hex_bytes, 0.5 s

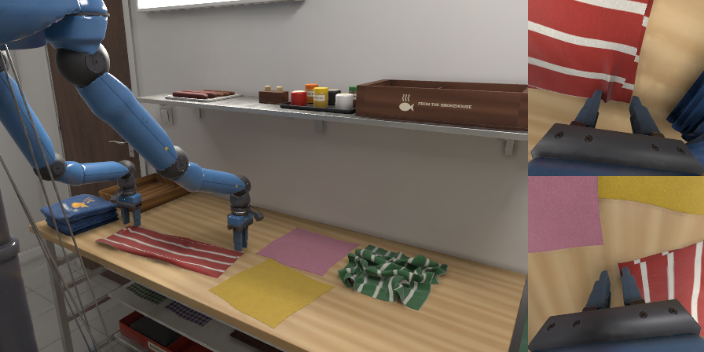R -95 699 1387, -2 100 -4, -49 -5 -87, 23. L -552 697 1610, 0 100 0, -87 0 49, 51. Base. Camera 724, -1 30 95, 100 2 0

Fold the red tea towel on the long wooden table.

7E279E5F3A1C8227ECB3C7DA7AF6138127027FF753800800800
